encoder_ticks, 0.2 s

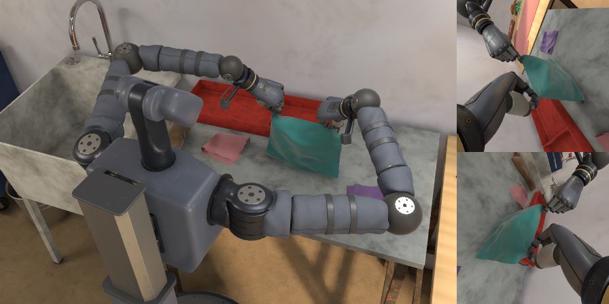R joints 85 68 -69 105 107 -63 -64, 545 -258 207, 49 -1 -87, 1 100 -1, 0, tips 14 42 123, 17 55 124, 7 45 63, -10 43 56, -22 42 51. L joints 108 22 -98 99 88 -44 -17, 546 -69 206, 48 0 -88, 1 100 0, 0, tips 15 -41 123, 17 -55 125, 7 -45 63, -10 -43 56, -22 -42 51. Torso joints 606. Base. Camera -539 -555 1141, 62 38 -68, 48 -88 -6
3011,2820,1260,3242,3268,1332,1323,0,14,42,123,17,55,124,7,45,63,-10,43,56,-22,42,51,3272,2300,933,3177,3047,1551,1859,0,15,-41,123,17,-55,125,7,-45,63,-10,-43,56,-22,-42,51,606,0,0,2048

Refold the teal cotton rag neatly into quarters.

3003,2821,1254,3245,3282,1311,1339,0,17,56,117,20,39,117,7,45,63,-11,43,56,-22,42,51,3256,2300,937,3179,3080,1541,1855,0,18,-57,117,20,-37,118,7,-45,63,-10,-43,56,-21,-41,51,606,0,0,2048
